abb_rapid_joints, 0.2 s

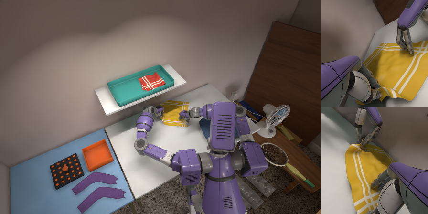R joints 136 12 -101 91 66 -57 58, 579 113 28, 1 1 -100, 85 53 1, 62, tips 14 7 124, 23 83 129, 2 85 127, -13 82 123. L joints 116 61 -72 80 103 -56 -28, 645 289 51, 11 -9 -99, -74 66 -14, 0, tips 16 -39 125, 22 -52 126, 9 -52 126, -13 -47 122. Torso joints 238. Base. Camera -418 371 1329, 67 -5 -74, -11 -99 -3
T_ROB_R: MoveAbsJ [135.8,11.9,-100.9,91.4,66.0,-56.9,58.4], vmax, fine, tool0;
T_ROB_R: g_MoveTo 62.0;
T_ROB_R: Set_thumb [14.0,7.2,124.4];
T_ROB_R: Set_index [22.5,83.2,129.2];
T_ROB_R: Set_middle [2.3,85.1,127.0];
T_ROB_R: Set_ring [-12.7,81.8,122.7];
T_ROB_L: MoveAbsJ [116.4,60.5,-72.5,80.3,102.8,-55.5,-28.0], vmax, fine, tool0;
T_ROB_L: g_MoveTo 0.0;
T_ROB_L: Set_thumb [15.7,-38.6,124.8];
T_ROB_L: Set_index [22.2,-51.6,126.1];
T_ROB_L: Set_middle [8.7,-51.7,126.1];
T_ROB_L: Set_ring [-12.6,-46.8,121.7];
Set_torso [237.7];
Set_base [0.0,0.0,0.0];

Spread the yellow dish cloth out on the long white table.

T_ROB_R: MoveAbsJ [135.9,12.0,-100.8,91.3,66.2,-56.8,58.0], vmax, fine, tool0;
T_ROB_R: g_MoveTo 70.2;
T_ROB_R: Set_thumb [15.0,5.2,124.4];
T_ROB_R: Set_index [21.5,92.2,126.2];
T_ROB_R: Set_middle [3.6,88.7,124.9];
T_ROB_R: Set_ring [-12.8,88.0,122.1];
T_ROB_L: Set_thumb [20.2,-78.8,102.0];
T_ROB_L: Set_index [17.8,-26.0,112.8];
T_ROB_L: Set_middle [4.6,-38.5,119.0];
T_ROB_L: Set_ring [-12.6,-47.5,121.7];
